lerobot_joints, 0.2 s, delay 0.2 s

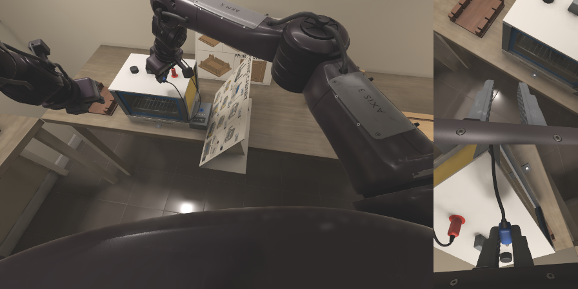R joints 94 -6 -91 47 -64 2 94, 650 136 262, 30 35 -89, -76 65 0, 14. L joints 121 71 -113 124 -73 -20 -29, 516 314 304, 56 11 -82, 20 -98 0, 30. Torso joints 891. Base. Head -6 60. Camera 123 -3 684, 49 -5 -87, -10 -100 0
{"right_j1.pos": 93.6, "right_j2.pos": -5.6, "right_j3.pos": -91.2, "right_j4.pos": 46.6, "right_j5.pos": -63.9, "right_j6.pos": 1.7, "right_j7.pos": 94.0, "right_grip.pos": 12, "left_j1.pos": 121.0, "left_j2.pos": 71.0, "left_j3.pos": -113.0, "left_j4.pos": 123.7, "left_j5.pos": -73.5, "left_j6.pos": -19.5, "left_j7.pos": -29.1, "left_grip.pos": 27, "t1.pos": 890.5, "forward.pos": 0.0, "left.pos": 0.0, "turn_left.pos": 0.0, "pan.pos": -5.7, "tilt.pos": 60.1}

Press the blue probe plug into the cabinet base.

{"right_j1.pos": 89.2, "right_j2.pos": -9.7, "right_j3.pos": -93.3, "right_j4.pos": 37.8, "right_j5.pos": -58.9, "right_j6.pos": 0.5, "right_j7.pos": 92.7, "right_grip.pos": 0, "left_j1.pos": 121.0, "left_j2.pos": 71.0, "left_j3.pos": -113.0, "left_j4.pos": 123.9, "left_j5.pos": -73.5, "left_j6.pos": -19.6, "left_j7.pos": -28.9, "left_grip.pos": 27, "t1.pos": 890.6, "forward.pos": 0.0, "left.pos": -0.2, "turn_left.pos": 0.0, "pan.pos": -5.7, "tilt.pos": 60.1}
